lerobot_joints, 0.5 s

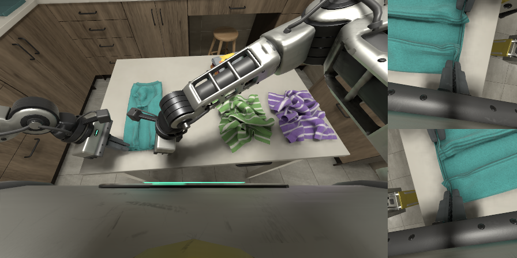R joints 89 4 -113 114 -112 47 26, 260 117 862, -1 41 -91, 100 4 0, 3. L joints 88 88 -118 138 -96 51 -43, 252 230 862, 1 -41 -91, -100 -4 0, 3. Torso joints 414. Base. Head 0 62. Camera 104 0 1268, 47 0 -88, 0 -100 0
{"right_j1.pos": 89.4, "right_j2.pos": 3.8, "right_j3.pos": -112.8, "right_j4.pos": 114.5, "right_j5.pos": -111.8, "right_j6.pos": 47.5, "right_j7.pos": 26.3, "right_grip.pos": 3, "left_j1.pos": 88.2, "left_j2.pos": 88.4, "left_j3.pos": -118.4, "left_j4.pos": 137.8, "left_j5.pos": -96.2, "left_j6.pos": 51.4, "left_j7.pos": -42.6, "left_grip.pos": 2, "t1.pos": 413.8, "forward.pos": 0.0, "left.pos": 0.0, "turn_left.pos": 0.0, "pan.pos": -0.1, "tilt.pos": 62.0}

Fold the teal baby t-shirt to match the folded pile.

{"right_j1.pos": 89.8, "right_j2.pos": 9.6, "right_j3.pos": -114.3, "right_j4.pos": 119.8, "right_j5.pos": -114.6, "right_j6.pos": 47.2, "right_j7.pos": 27.2, "right_grip.pos": 0, "left_j1.pos": 91.0, "left_j2.pos": 80.8, "left_j3.pos": -122.4, "left_j4.pos": 139.5, "left_j5.pos": -101.7, "left_j6.pos": 48.8, "left_j7.pos": -32.1, "left_grip.pos": 1, "t1.pos": 414.3, "forward.pos": 0.1, "left.pos": 0.0, "turn_left.pos": 0.0, "pan.pos": -0.1, "tilt.pos": 62.0}
